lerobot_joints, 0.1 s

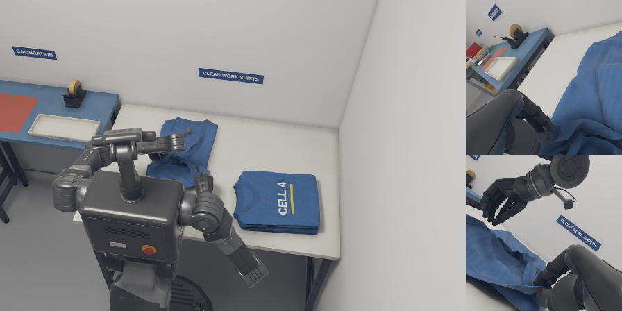R joints -8 32 -35 119 -40 -31 63, 406 -118 857, 62 17 -77, 74 20 64, 0, tips 13 40 123, 23 53 126, 4 56 128, -13 47 122, -28 49 109. L joints 64 9 -83 79 30 -111 122, 505 72 874, 4 6 -100, -51 -86 -7, 0, tips 14 -42 123, 22 -52 126, 4 -52 125, -13 -53 121, -28 -54 109. Torso joints 349. Base. Camera -775 -375 2444, 65 6 -76, 14 -99 4
{"right_j1.pos": -8.2, "right_j2.pos": 32.1, "right_j3.pos": -34.7, "right_j4.pos": 119.1, "right_j5.pos": -40.2, "right_j6.pos": -31.2, "right_j7.pos": 63.1, "right_grip.pos": 0, "right_thumb_x.pos": 13.1, "right_thumb_y.pos": 40.2, "right_thumb_z.pos": 123.4, "right_index_x.pos": 22.6, "right_index_y.pos": 52.8, "right_index_z.pos": 126.4, "right_middle_x.pos": 4.1, "right_middle_y.pos": 56.2, "right_middle_z.pos": 127.6, "right_ring_x.pos": -12.8, "right_ring_y.pos": 47.5, "right_ring_z.pos": 121.7, "right_little_x.pos": -28.0, "right_little_y.pos": 49.1, "right_little_z.pos": 109.4, "left_j1.pos": 63.8, "left_j2.pos": 8.9, "left_j3.pos": -83.0, "left_j4.pos": 78.7, "left_j5.pos": 29.8, "left_j6.pos": -111.3, "left_j7.pos": 122.2, "left_grip.pos": 0, "left_thumb_x.pos": 13.8, "left_thumb_y.pos": -42.4, "left_thumb_z.pos": 123.3, "left_index_x.pos": 22.3, "left_index_y.pos": -52.2, "left_index_z.pos": 125.9, "left_middle_x.pos": 3.7, "left_middle_y.pos": -51.5, "left_middle_z.pos": 125.2, "left_ring_x.pos": -12.7, "left_ring_y.pos": -52.6, "left_ring_z.pos": 121.2, "left_little_x.pos": -27.9, "left_little_y.pos": -54.4, "left_little_z.pos": 109.5, "t1.pos": 349.2, "forward.pos": 0.0, "left.pos": 0.0, "turn_left.pos": 0.0}

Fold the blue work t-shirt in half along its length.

{"right_j1.pos": -8.2, "right_j2.pos": 32.1, "right_j3.pos": -34.7, "right_j4.pos": 119.1, "right_j5.pos": -40.2, "right_j6.pos": -31.1, "right_j7.pos": 63.1, "right_grip.pos": 0, "right_thumb_x.pos": 18.4, "right_thumb_y.pos": 69.3, "right_thumb_z.pos": 109.3, "right_index_x.pos": 19.3, "right_index_y.pos": 34.4, "right_index_z.pos": 117.5, "right_middle_x.pos": 5.0, "right_middle_y.pos": 41.6, "right_middle_z.pos": 120.2, "right_ring_x.pos": -12.7, "right_ring_y.pos": 47.9, "right_ring_z.pos": 121.6, "right_little_x.pos": -28.0, "right_little_y.pos": 49.0, "right_little_z.pos": 109.4, "left_j1.pos": 63.6, "left_j2.pos": 8.7, "left_j3.pos": -81.7, "left_j4.pos": 77.5, "left_j5.pos": 30.8, "left_j6.pos": -110.9, "left_j7.pos": 122.1, "left_grip.pos": 4, "left_thumb_x.pos": 13.9, "left_thumb_y.pos": -36.3, "left_thumb_z.pos": 123.8, "left_index_x.pos": 22.4, "left_index_y.pos": -57.4, "left_index_z.pos": 126.0, "left_middle_x.pos": 3.7, "left_middle_y.pos": -56.9, "left_middle_z.pos": 125.3, "left_ring_x.pos": -12.7, "left_ring_y.pos": -56.0, "left_ring_z.pos": 121.2, "left_little_x.pos": -27.8, "left_little_y.pos": -58.7, "left_little_z.pos": 109.5, "t1.pos": 349.2, "forward.pos": 0.0, "left.pos": 0.0, "turn_left.pos": 0.0}
